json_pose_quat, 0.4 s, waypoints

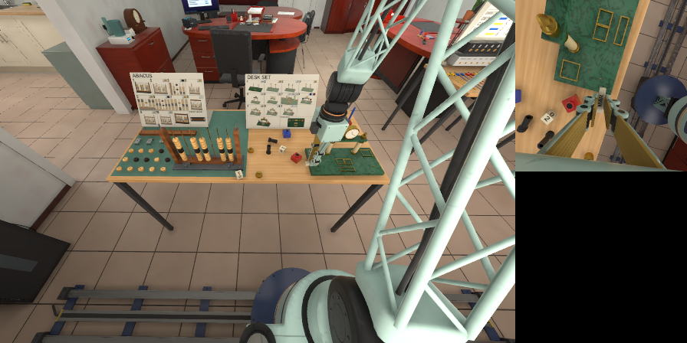R 596 -43 851, 0 2 -100, -99 -15 -1, 15. Base. Camera 55 211 1447, 62 1 -79, 1 -100 0
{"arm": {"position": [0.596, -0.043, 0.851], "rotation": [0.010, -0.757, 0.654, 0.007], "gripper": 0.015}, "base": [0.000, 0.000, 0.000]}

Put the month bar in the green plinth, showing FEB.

{"arm": {"position": [0.595, -0.183, 0.839], "rotation": [0.001, -0.724, 0.690, 0.001], "gripper": 0.008}}
